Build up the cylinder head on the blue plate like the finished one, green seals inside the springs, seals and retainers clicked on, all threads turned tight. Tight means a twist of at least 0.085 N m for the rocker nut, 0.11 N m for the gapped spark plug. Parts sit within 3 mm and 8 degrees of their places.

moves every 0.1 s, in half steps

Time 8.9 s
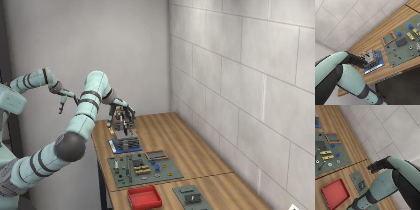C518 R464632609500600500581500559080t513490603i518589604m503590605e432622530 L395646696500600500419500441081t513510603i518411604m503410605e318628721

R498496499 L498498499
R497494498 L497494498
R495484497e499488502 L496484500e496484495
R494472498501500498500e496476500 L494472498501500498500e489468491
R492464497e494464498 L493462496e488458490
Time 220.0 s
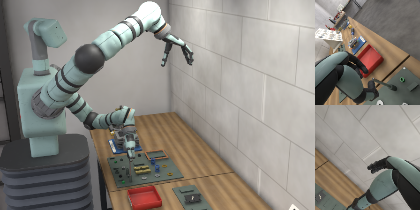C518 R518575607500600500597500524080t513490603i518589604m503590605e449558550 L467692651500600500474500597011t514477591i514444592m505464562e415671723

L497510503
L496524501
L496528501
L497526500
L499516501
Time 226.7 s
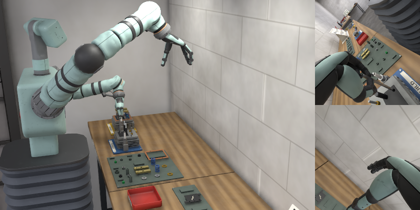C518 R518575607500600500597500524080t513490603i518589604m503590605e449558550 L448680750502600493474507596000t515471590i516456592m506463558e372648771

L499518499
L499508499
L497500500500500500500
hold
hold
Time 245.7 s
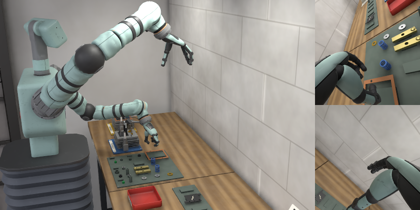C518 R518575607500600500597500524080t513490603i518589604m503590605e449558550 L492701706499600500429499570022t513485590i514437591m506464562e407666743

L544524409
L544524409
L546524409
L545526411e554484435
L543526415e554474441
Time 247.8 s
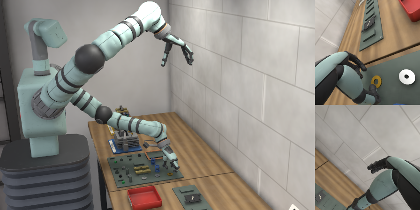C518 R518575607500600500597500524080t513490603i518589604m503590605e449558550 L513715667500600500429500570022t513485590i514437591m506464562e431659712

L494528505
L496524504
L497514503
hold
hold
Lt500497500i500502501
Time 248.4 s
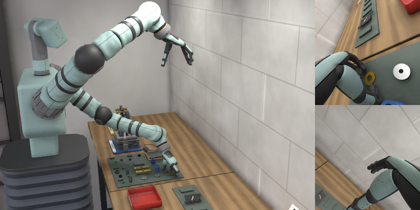C518 R518575607500600500597500524080t513490603i518589604m503590605e449558550 L512720667500600500429500570022t513485590i514437591m506464562e431659711

Lt501495500i501504501
hold
Li500504501
Lt500498500i500504500
Li500504500
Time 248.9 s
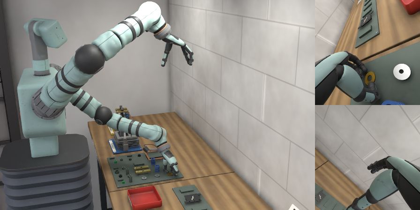C518 R518575607500600500597500524080t513490603i518589604m503590605e449558550 L512720667500600500429500570014t514480590i514442591m506464562e431659710

Lt500498500i500504501
Lt500497500i500504501
Li500504501
Lt500500499i500501500
Lt500497499i500503499m500500498
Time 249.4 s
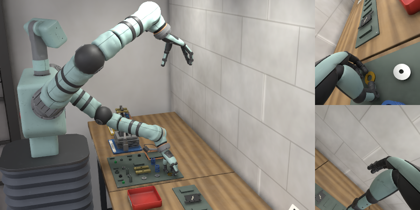C518 R518575607500600500597500524080t513490603i518589604m503590605e449558550 L512720667500600500429500570011t514479591i514445592m506464562e431659711

hold
Lt501496499i501504499m500500497
Lm500500497
hold
Lm500500498
hold
Lt500495498i500505498m500499498
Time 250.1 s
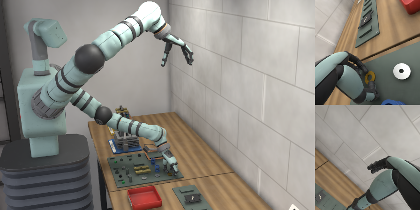C518 R518575607500600500597500524080t513490603i518589604m503590605e449558550 L512720667500600500429500570011t514478591i515445591m506464557e431659711

L497494500
L497488500t501494498i501506498m500500498
L497482503t501494498i501507498m500500498
L497480503
hold
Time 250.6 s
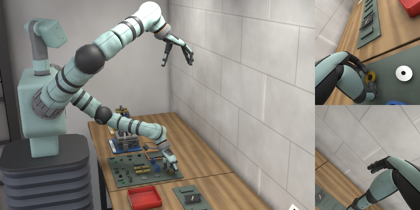C518 R518575607500600500597500524080t513490603i518589604m503590605e449558550 L512718667500600500429500570011t514478591i515446592m506463554e431660712

Lm500499498
hold
hold
L490488515
L479478533499502499500
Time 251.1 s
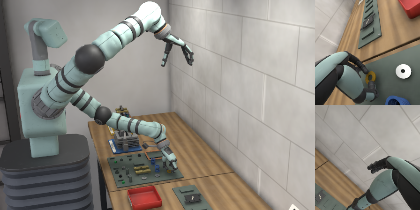C518 R518575606500600500597500524080t513490603i518589604m503590605e449558550 L511716669500600500429500571011t514478591i515446592m506462553e430660713

L467472556499504499500
L457470574500504500500e464512578
L449468586500506500500
L445468590499506501500
L446470592499506501500
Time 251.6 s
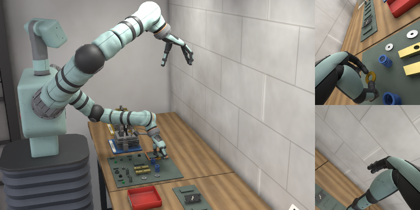C518 R518575607500600500597500524080t513490603i518589604m503590605e449558550 L499708691501600500432501574011t514478591i515446592m506462553e418664734

L446470592
L446470592500506503500
L446470592500506503500
L448470593500506500500
L448472593500506500500
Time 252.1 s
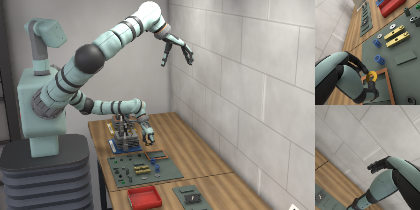C518 R518575607500600500597500524080t513490603i518589604m503590605e449558550 L485701716501600500436500577011t514478591i515446592m506462553e403661754

L446472592499506501500e446476551
L445472593499506501500e446474545
L448474593501504501500e446470542
L448474593501504501500
L446476592500506500500
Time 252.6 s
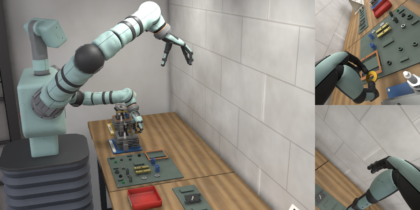C518 R518575607500600500597500524080t513490603i518589604m503590605e449558550 L470694741500600500440500580011t514478591i515446592m506462553e387653766

L451478585500506500500
L460484568
L470490550501502501500
L484496526
L493500507
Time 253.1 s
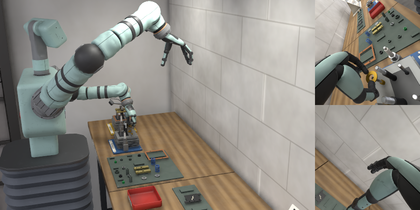C518 R518575607500600500597500524080t513490603i518589604m503590605e449558550 L462692756500600500442500582011t514478591i515446592m506462553e379647772

hold
hold
hold
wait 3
L500498497
L499498496
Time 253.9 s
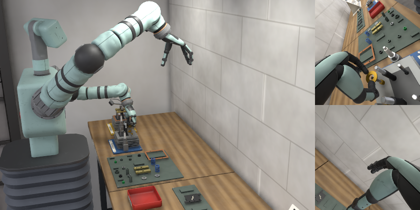C518 R518575607500600500597500524080t513490603i518589604m503590605e449558550 L462692755500600500442500582011t514478591i515446592m506462553e379647771

hold
L499496499
hold
L499500499
L499516499
L500532500
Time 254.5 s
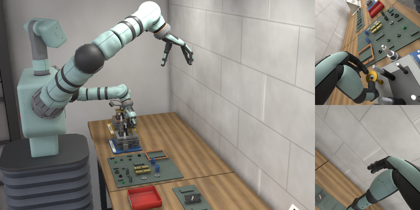C518 R518575607500600500597500524080t513490603i518589604m503590605e449558550 L462695755500600500442500582011t514478591i515446592m506462553e379648771

L500538500
L500536500
L500522497
L500508497500500500500
L499502499
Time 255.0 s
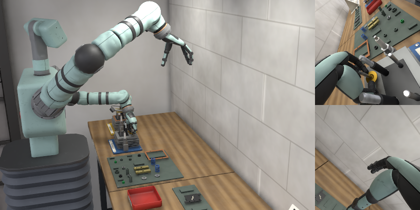C518 R518575607500600500597500524080t513490603i518589604m503590605e449558550 L463702755500600500442500582011t514478591i515446592m506462553e380652768

L499500499
L499500499
hold
hold
hold
L497502500
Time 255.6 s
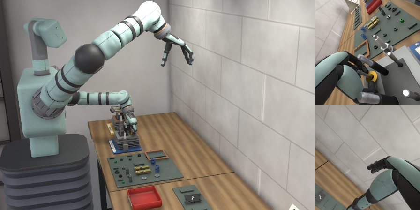C518 R518575607500600500597500524080t513490603i518589604m503590605e449558550 L463702755500600500442500582011t514478591i515446592m506462553e380652768

L497506500
hold
L499500499
hold
hold
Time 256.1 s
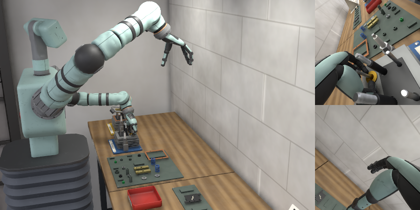C518 R518575607500600500597500524080t513490603i518589604m503590605e449558550 L463703755500600500442500582011t514478591i515446592m506462553e380652768

Lt500495498i501505497
L497498500t500498499i500502499
Lt500501500i500499500
Lt500502500
Lt500503500i500498500
